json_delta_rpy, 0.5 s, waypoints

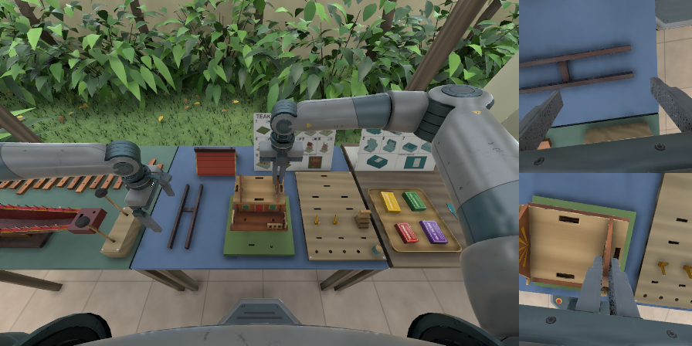R 550 -64 1014, 0 0 -100, 0 -100 0, 10. L 455 333 963, 0 0 -100, -100 1 0, 128. Base. Head 0 50. Camera 132 2 1552, 64 0 -77, 0 -100 0

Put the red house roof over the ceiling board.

{"right": {"position": {"x": -0.4, "y": -3.8, "z": 50.6}, "rotation": {"roll": 0.4, "pitch": 0.0, "yaw": 0.0}, "grip": 0.21}, "left": {"position": {"x": 99.1, "y": -31.8, "z": -0.3}, "rotation": {"roll": -0.1, "pitch": 0.1, "yaw": 0.0}, "grip": 0.98}}
